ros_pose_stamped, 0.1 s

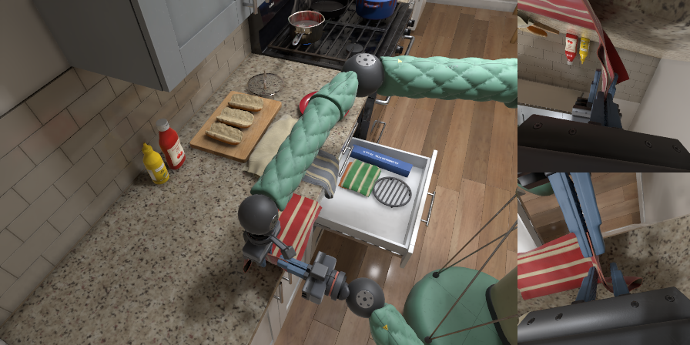R 885 124 541, 0 1 -100, 42 91 0, 24. L 835 146 565, 92 -39 0, 39 92 0, 3. Base. Camera 805 517 1366, 11 -64 -76, -99 -7 -8
right_pose: {position: {x: 0.8847, y: 0.1237, z: 0.5405}, orientation: {x: -0.215, y: -0.977, z: -0.003, w: 0.001}}
right_gripper: {position: 0.0239}
left_pose: {position: {x: 0.8348, y: 0.1463, z: 0.5649}, orientation: {x: 0.143, y: 0.693, z: -0.142, w: 0.692}}
left_gripper: {position: 0.0026}
base: {forward: 0.0000, left: 0.0000, turn_left: 0.000}

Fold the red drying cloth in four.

right_pose: {position: {x: 0.8966, y: 0.1172, z: 0.5407}, orientation: {x: -0.215, y: -0.977, z: -0.003, w: 0.001}}
left_pose: {position: {x: 0.8347, y: 0.1464, z: 0.5650}, orientation: {x: 0.143, y: 0.693, z: -0.141, w: 0.693}}
left_gripper: {position: 0.0003}
base: {forward: 0.0000, left: -0.0001, turn_left: 0.000}
